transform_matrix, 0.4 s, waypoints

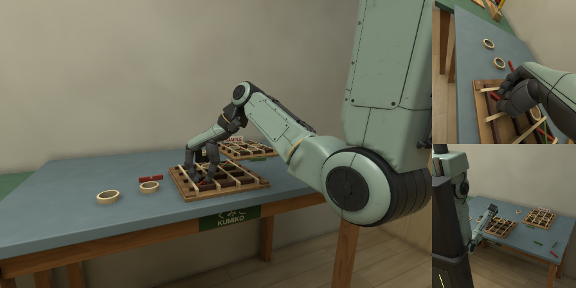R 492 47 42, 3 -1 -100, 77 64 2, 15, tips 20 39 148, 31 72 150, 8 73 150, -13 48 77. Base. Camera -47 322 278, 84 -50 -22, -51 -86 0
matrix: -0.639 0.769 0.025 0.492 0.769 0.639 -0.007 0.047 -0.021 0.015 -1.000 0.042; gripper: 0.015; thumb: 0.020 0.039 0.148; index: 0.031 0.072 0.150; middle: 0.008 0.073 0.150; ring: -0.013 0.048 0.077
base: 0.000 0.000 0.000

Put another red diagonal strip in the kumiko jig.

matrix: -0.638 0.769 0.025 0.498 0.769 0.639 -0.007 0.051 -0.021 0.015 -1.000 0.051; gripper: 0.016; thumb: 0.020 0.040 0.149; index: 0.031 0.074 0.151; middle: 0.008 0.073 0.149; ring: -0.013 0.048 0.079
base: 0.000 0.000 -0.001
